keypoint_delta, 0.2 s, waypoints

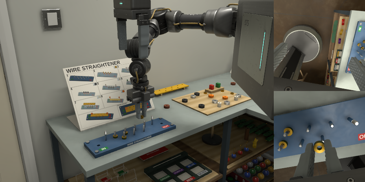R 7 461 995, 0 100 0, 82 0 58, 19. L -14 112 629, 0 100 0, -43 0 90, 110. Base. Camera 554, -1 33 94, 100 3 0

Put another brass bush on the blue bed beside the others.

R476505473506500507491500495 L500500501 B500500500
